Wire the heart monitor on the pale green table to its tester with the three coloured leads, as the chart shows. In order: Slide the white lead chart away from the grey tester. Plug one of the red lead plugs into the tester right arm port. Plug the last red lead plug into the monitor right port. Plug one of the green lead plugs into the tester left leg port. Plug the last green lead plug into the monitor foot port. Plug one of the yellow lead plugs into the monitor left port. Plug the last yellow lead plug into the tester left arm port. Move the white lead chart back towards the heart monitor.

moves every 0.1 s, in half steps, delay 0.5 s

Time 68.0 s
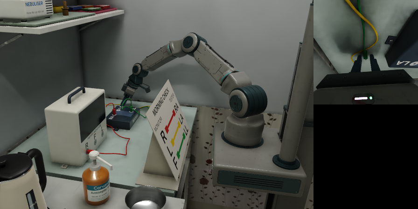C522 R449658631455589500499500400025e540562589

hold
hold
hold
hold
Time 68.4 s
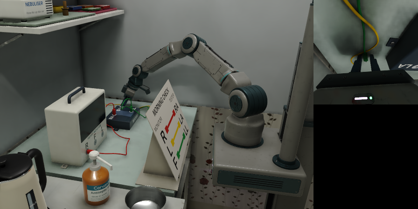C522 R449659631455589500499500400025e540563589

R503486500
R507468499500500497500
R523440496499502493500
R541424489499502490500
R569426479500502484500
R591444468499502480500
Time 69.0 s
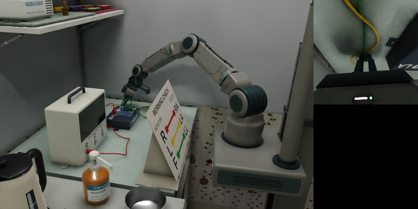C522 R449659631455589500499500400013e540563589

R605466457498502478500
R607480447498502478500
R594488429498502478500
R571490410498502478500
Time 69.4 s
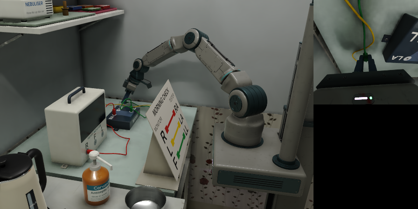C522 R454647630459591501498500400013e544551584

R534492394499502483500
R504496387500502487500
R481500383499500490500
R472500385499502493500
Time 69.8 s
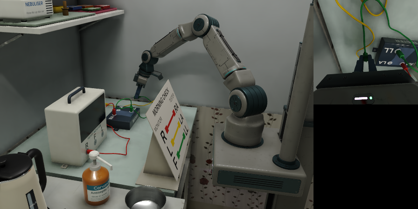C522 R475641622472596501497500400013e552535575

R468498386498502494500
R469500388499502496500
R465502389499502498500
R460502390500504503500
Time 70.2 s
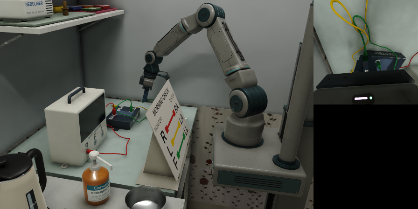C522 R481639604481598501495500400013e551527565

R454504392501506510500
R448506395502506514500
R442508397503508519500
R439510399502508522500
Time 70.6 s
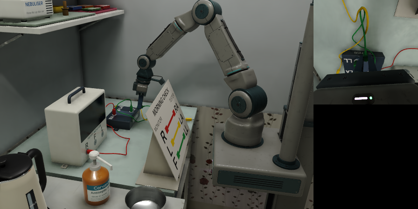C522 R476639581485599501494500400013e545523553

R441514401502508522500
R445516403502508522500
R450522406503508519500
R457526411501508517500
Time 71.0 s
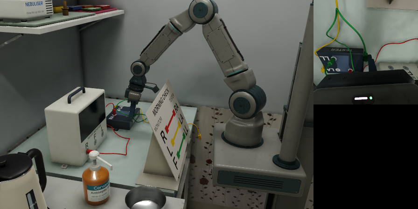C522 R467640559480598502490500400013e540521542

R465530420502506514500
R471530431502506512500
R478524443
R481520456501502504500
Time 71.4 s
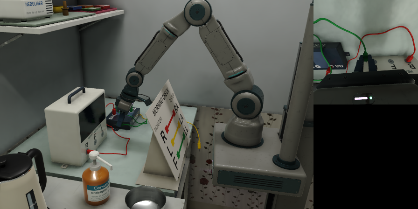C522 R454643536465594506484500401013e531522525

R488514471501502504500
R492508481
R498504491
hold
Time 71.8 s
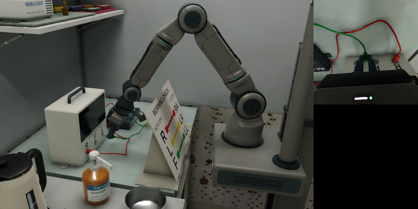C522 R448649522458590508480500402013e526525512

hold
hold
hold
hold
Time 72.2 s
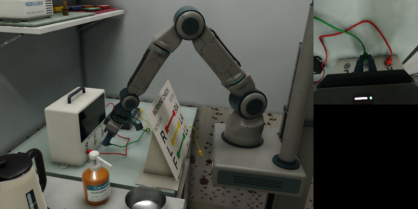C522 R445652515456589509479500402013e523528504

hold
hold
hold
hold
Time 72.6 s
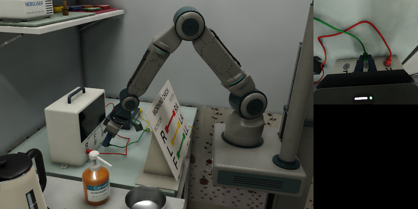C522 R445652515456589509478500402013e523528503

hold
hold
hold
hold
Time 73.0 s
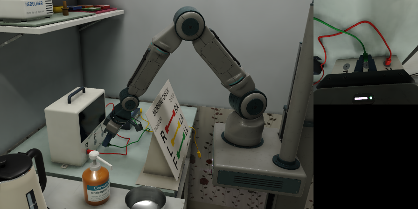C522 R445652515456589509478500402013e523528503

hold
hold
hold
hold
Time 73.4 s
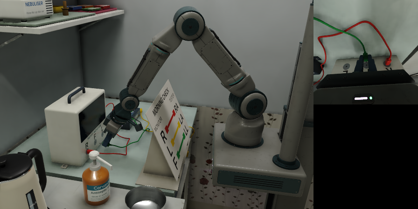C522 R445652515456589509478500402013e523528503

hold
hold
hold
hold
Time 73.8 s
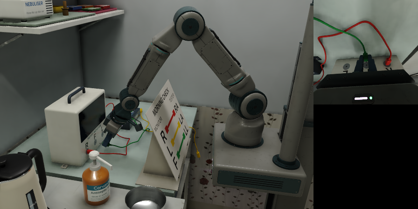C522 R445652515456589509478500402013e523528503

hold
hold
hold
hold
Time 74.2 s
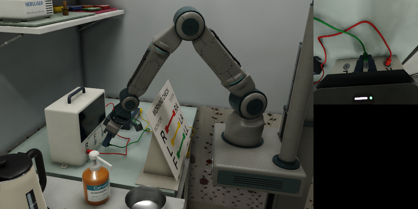C522 R445652515456589509478500402013e523528503

hold
hold
hold
hold
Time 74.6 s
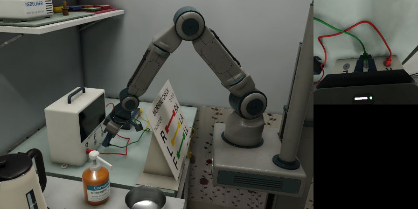C522 R445652515456589509478500402013e523528503

hold
hold
hold
hold
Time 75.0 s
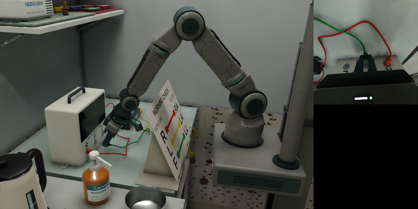C522 R445652515456589509478500402013e523528503

hold
hold
R497498500
R493498501
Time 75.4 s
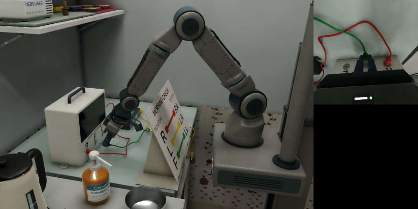C522 R445652515456589509478500402013e523528503

R490498503
R488498505
R487498503500502503500
R487498503
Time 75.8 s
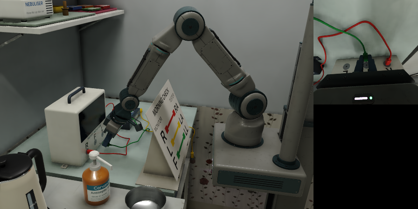C522 R445652515456589509478500402013e523528503

R488500502
R488498505
R487500503
R487500503
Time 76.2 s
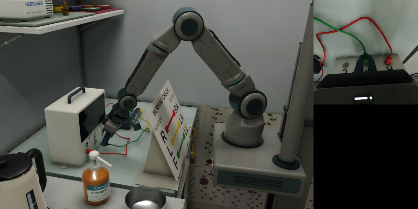C522 R443652515456589510478500402013e522528504

R487500503
R484500503
R483500504
R484500503
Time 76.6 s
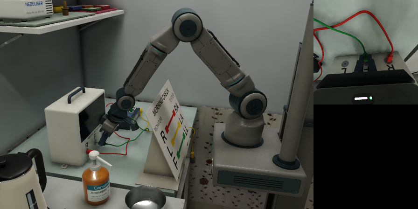C522 R441651516455589510478499403013e521529504

R480500504
R478500505
R478500505
hold
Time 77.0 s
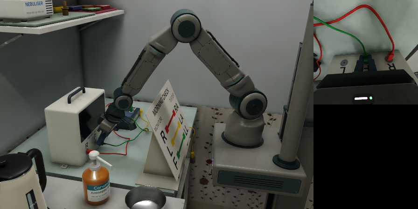C522 R439651516455589510478500403013e520530505

hold
R494500499
R503500497
R504500499
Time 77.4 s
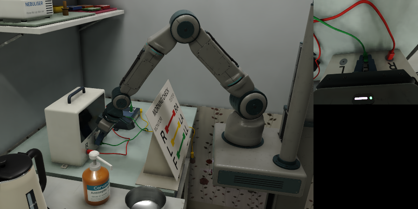C522 R438651517456589510478500403013e519531506

R504500499
hold
hold
R503500500500500497525
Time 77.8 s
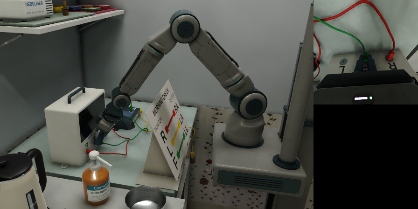C522 R438651517456589510478499403013e519531506

hold
R503500500500500500500
hold
R503492500
R504478499
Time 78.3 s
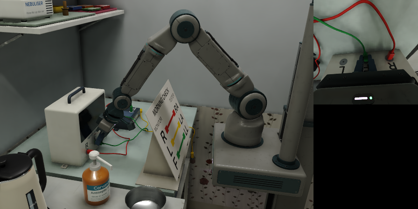C522 R438651516455589510478499403022e520531505

R512454505
R521430516500504500500
R530422542500510500500
R535434573500516500500
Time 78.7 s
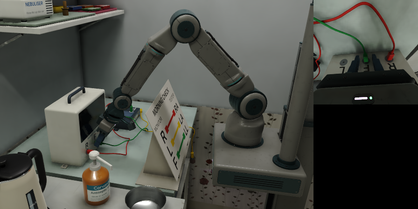C522 R438651516455589510478500403038e520530505

R534450597499522498500
R533458608499524498500
R534460610502526499500
R534462610502526499500
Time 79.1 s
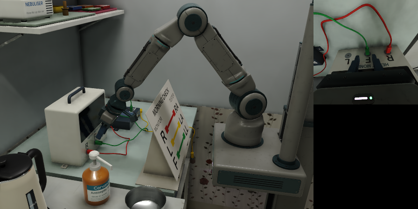C522 R442639520455589511475499403038e529523508

R534466610500528500500
R537474613500532500500
R538480614500536500500e509496526
R538486611502538499500e502502524
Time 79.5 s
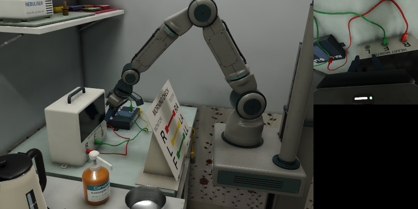C522 R448631538457589517462499407038e535518514

R537492613500540500500e492506522
R537500607500540500500
R536502605500540500500
R538504604502540499500
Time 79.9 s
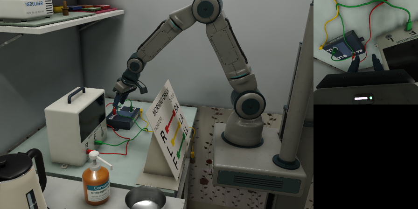C522 R455624560462589525444499417038e540516519

R538508601502540499500
R535516595500540500500
R533532590500542500500
R532550582502542499500
